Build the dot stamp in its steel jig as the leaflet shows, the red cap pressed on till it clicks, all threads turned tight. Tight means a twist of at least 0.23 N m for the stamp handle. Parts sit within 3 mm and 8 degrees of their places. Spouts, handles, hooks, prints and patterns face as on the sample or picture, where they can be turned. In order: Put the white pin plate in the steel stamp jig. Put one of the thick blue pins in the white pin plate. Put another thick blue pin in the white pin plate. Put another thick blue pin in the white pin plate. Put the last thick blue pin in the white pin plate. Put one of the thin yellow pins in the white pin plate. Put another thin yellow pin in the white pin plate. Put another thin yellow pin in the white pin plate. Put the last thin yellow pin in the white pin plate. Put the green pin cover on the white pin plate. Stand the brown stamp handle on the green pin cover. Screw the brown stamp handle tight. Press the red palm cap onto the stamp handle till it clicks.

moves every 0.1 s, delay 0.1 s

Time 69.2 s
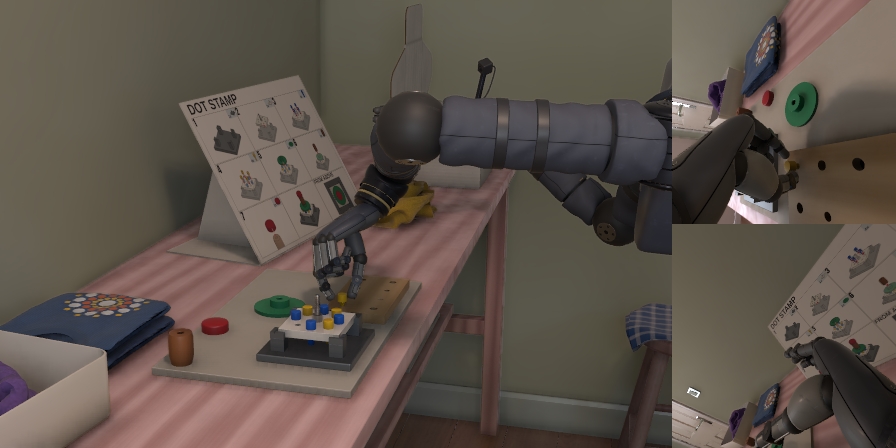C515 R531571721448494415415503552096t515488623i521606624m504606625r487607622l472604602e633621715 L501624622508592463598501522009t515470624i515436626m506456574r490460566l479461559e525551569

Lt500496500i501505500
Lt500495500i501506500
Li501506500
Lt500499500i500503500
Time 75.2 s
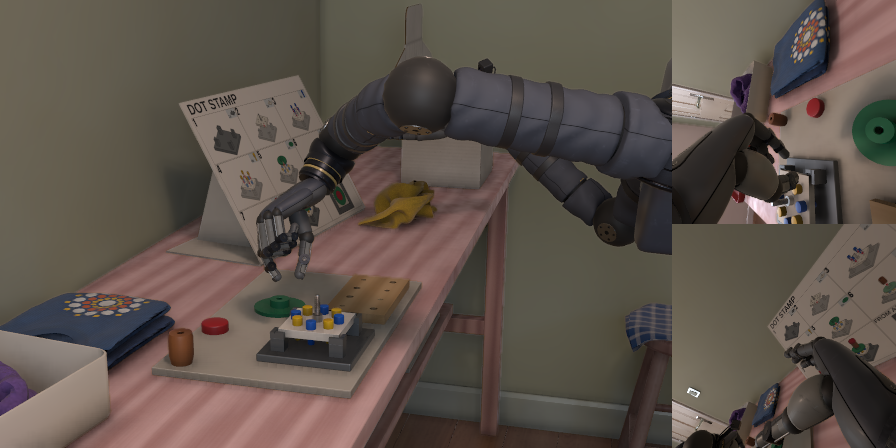C515 R531571721448494415415503552096t515488623i521606624m504606625r487607622l472604602e633621715 L481610605510590458596503528009t515470624i515436626m507457574r490460566l478461560e526539560

L497503521499517499500
L497504521499518500500
L498505521500518500500e500499505
L498505520500517500500e500499506
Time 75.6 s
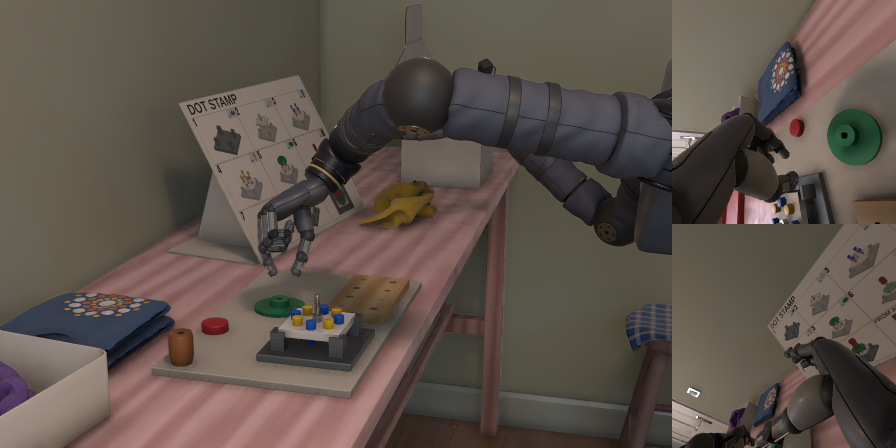C515 R531571721448494415415503552096t515488623i521606624m504606625r487607622l472604602e633621715 L480612616498590456600501498009t515470624i515436626m507457574r490460566l478461560e526539563

L497506520499517500500e500501505
L498508520499518499500e499504505
L498509518500517499500e499504502
L498510516500515500500
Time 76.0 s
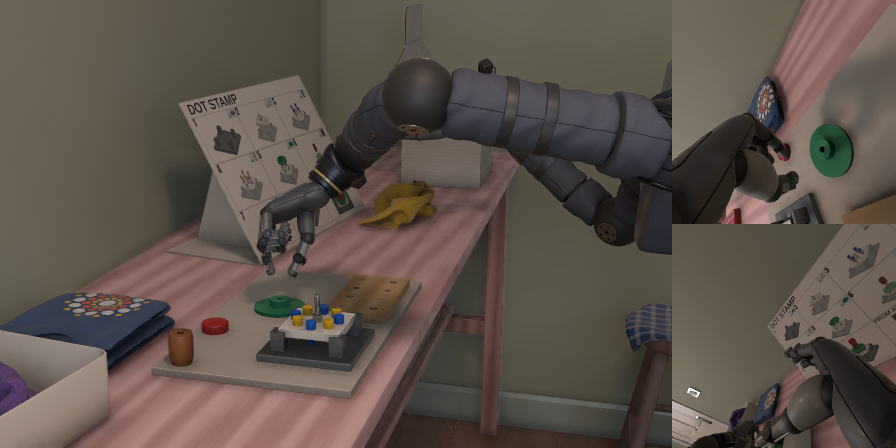C515 R531571721448494415415503552096t515488623i521606624m504606625r487607622l472604602e633621715 L478615624487589456596500472009t515470624i515436626m507457574r490460566l478461560e526540565

L499514512500512500500
L499516508500508500500
L499510504
L500503501
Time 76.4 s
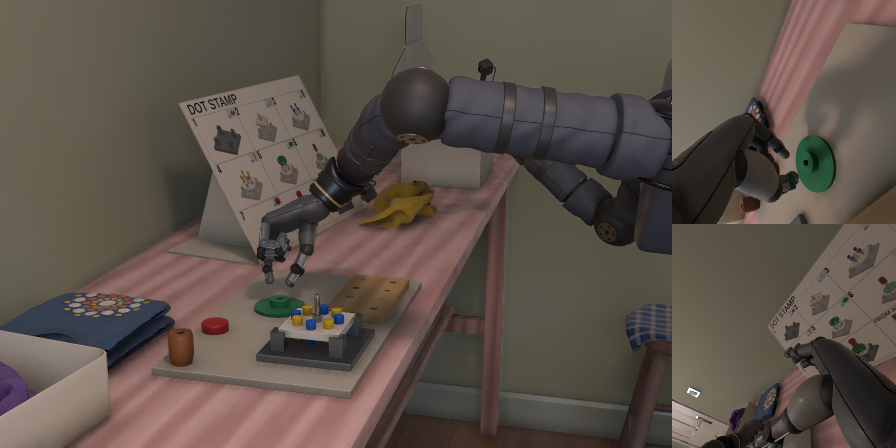C515 R531571721448494415415503552096t515488623i521606624m504606625r487607622l472604602e633621715 L477620628482589458592500460009t515470624i515436626m507457574r490460566l478461560e525543566

hold
hold
hold
hold
L499509500t500508500i500492500
